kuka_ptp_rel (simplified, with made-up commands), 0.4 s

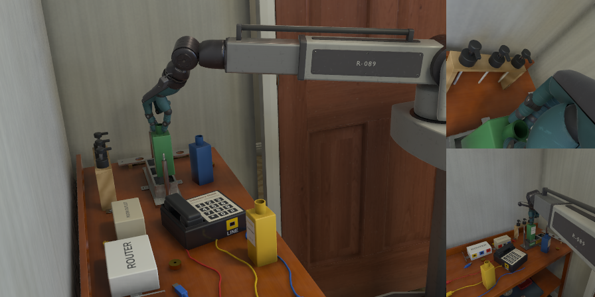R joints 23 95 157 -17 -64 31, 710 -325 209, -2 2 -100, 63 -77 -3, 15, tips 15 31 122, 24 61 123, 5 62 123, -8 29 65, -17 31 57. Torso joints 661. Base. Camera 936 1016 666, -27 -89 -37, -95 31 -7

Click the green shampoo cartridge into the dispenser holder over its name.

PTP_REL {A1 0.06, A2 -0.48, A3 -0.5, A4 0.05, A5 0.39, A6 0.27}
GRIP(0.5)
